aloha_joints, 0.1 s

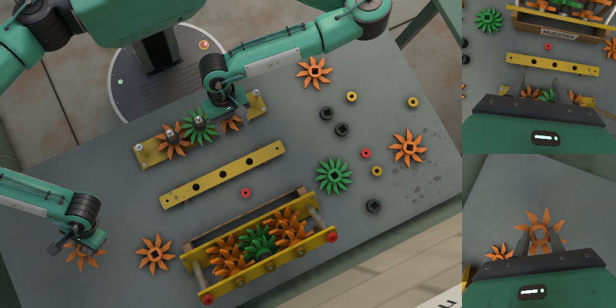R joints 108 62 -117 110 64 -83 -74, 594 -430 124, 30 -40 -86, -81 -59 -1, 40. L joints 105 31 -99 131 69 -87 -78, 481 74 191, 51 1 -86, -1 -100 -1, 57. Torso joints 627. Base. Camera 712 -59 1367, -14 8 -99, 43 90 1
[1.835, 0.536, -1.727, 2.290, 1.206, -1.513, -1.368, 0.52, 1.877, 1.074, -2.047, 1.927, 1.113, -1.442, -1.286, 0.37, 0.627, 0.000, 0.000, 0.000]

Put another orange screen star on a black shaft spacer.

[1.812, 0.639, -1.764, 2.228, 1.158, -1.442, -1.506, 0.52, 1.921, 1.066, -2.045, 2.035, 1.136, -1.468, -1.286, 0.28, 0.628, 0.000, 0.000, 0.000]
